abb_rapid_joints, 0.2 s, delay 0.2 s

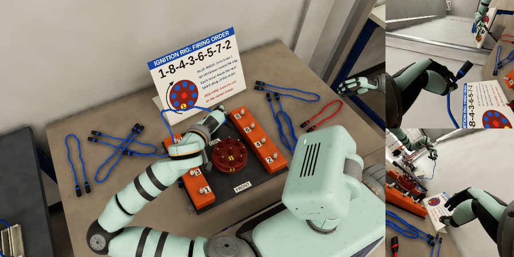R joints -7 76 27 82 -53 92 71, 411 -475 213, 37 58 -72, 35 63 69, 22, tips 13 22 105, 20 57 106, 5 57 105. L joints 72 72 -22 136 86 -56 23, 435 74 379, 67 -35 -66, -10 83 -54, 3, tips 14 -33 103, 20 -50 105, 5 -48 104. Torso joints 207. Base. Camera 2 338 1052, 52 -23 -83, -44 -90 -3
T_ROB_R: MoveAbsJ [-6.8,76.5,27.5,81.6,-53.2,92.5,71.4], vmax, fine, tool0;
T_ROB_R: g_MoveTo 22.1;
T_ROB_R: Set_thumb [12.6,22.1,104.7];
T_ROB_R: Set_index [19.9,56.7,105.5];
T_ROB_R: Set_middle [5.2,56.9,105.4];
T_ROB_L: MoveAbsJ [72.2,71.8,-22.1,136.1,86.2,-56.1,23.4], vmax, fine, tool0;
T_ROB_L: g_MoveTo 3.1;
T_ROB_L: Set_thumb [13.5,-33.1,103.4];
T_ROB_L: Set_index [19.8,-49.6,105.1];
T_ROB_L: Set_middle [4.6,-48.1,104.4];
Set_torso [207.4];
Set_base [0.0,0.0,0.0];

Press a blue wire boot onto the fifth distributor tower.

T_ROB_R: MoveAbsJ [-6.9,76.4,27.5,81.5,-53.2,92.5,71.4], vmax, fine, tool0;
T_ROB_R: Set_thumb [12.8,22.0,104.7];
T_ROB_R: Set_index [19.8,56.4,105.7];
T_ROB_R: Set_middle [5.2,57.0,105.4];
T_ROB_L: MoveAbsJ [82.5,61.6,-36.7,138.4,71.7,-72.3,28.7], vmax, fine, tool0;
T_ROB_L: g_MoveTo 0.0;
T_ROB_L: Set_thumb [14.3,-48.4,97.2];
T_ROB_L: Set_index [18.2,-41.8,102.6];
T_ROB_L: Set_middle [4.9,-41.9,101.3];
Set_base [0.1,0.1,0.0];
